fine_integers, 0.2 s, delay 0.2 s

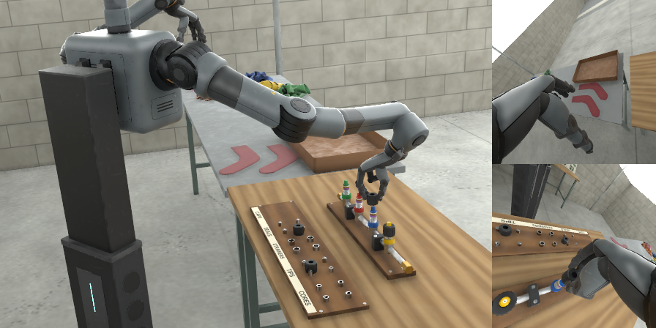R 428 -540 149, -1 -1 -100, -6 100 0, 23, tips 17 27 123, 25 66 125, 6 66 125, -14 42 56. L 560 230 531, 0 0 -100, -100 0 0, 96, tips 17 13 122, 29 -106 123, 6 -107 125, -18 -107 121. Base. Camera -1036 -1279 841, 73 59 -34, 61 -79 -7
42846,-53980,14944,999,-31328,75,2255,1654,2703,12319,2527,6643,12506,560,6574,12489,-1353,4247,5610,56039,22980,53058,22216,-22209,-5,9600,1695,1268,12195,2906,-10599,12349,560,-10691,12459,-1799,-10702,12099,0,0,0

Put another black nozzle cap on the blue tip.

43019,-54137,14522,994,-31410,-63,800,1654,4103,11919,2430,5768,12290,560,5788,12235,-1334,4170,5672,56053,22995,53052,22212,-22208,-1,9600,1695,1268,12195,2906,-10598,12349,560,-10691,12459,-1799,-10702,12099,-3,0,1
